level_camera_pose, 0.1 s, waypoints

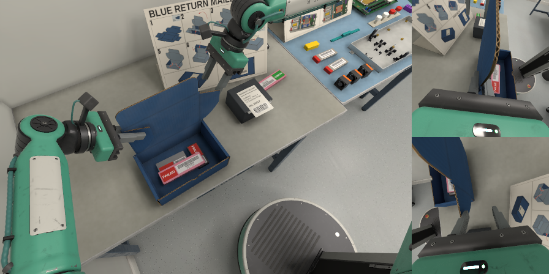R 26 504 435, -38 90 -24, -52 0 85, 55. L -166 506 266, 65 64 40, 52 1 -85, 8. Base. Camera 690, 1 89 45, 100 -2 0
R507626359462590476448500585055 L459627317565564540552501415008 B500500500

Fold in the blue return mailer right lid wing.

R507626353459587475448500585056 L459626317565564540552500415006 B500499500
